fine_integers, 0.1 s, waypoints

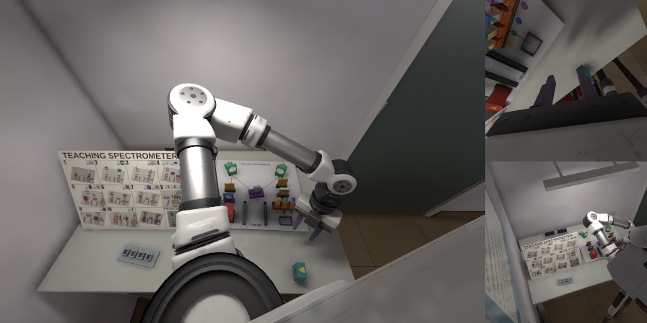R 367 -274 113, -14 22 -97, -86 -52 1, 43. Base. Head -20 48. Camera 244 -27 653, 63 -23 -74, -34 -94 0
36697,-27362,11256,-26110,14749,3501,4293,0,0,0,-3483,8361

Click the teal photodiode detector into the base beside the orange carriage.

33822,-25654,11229,-27535,11367,4702,4293,-34,-4,-1,-3498,8367
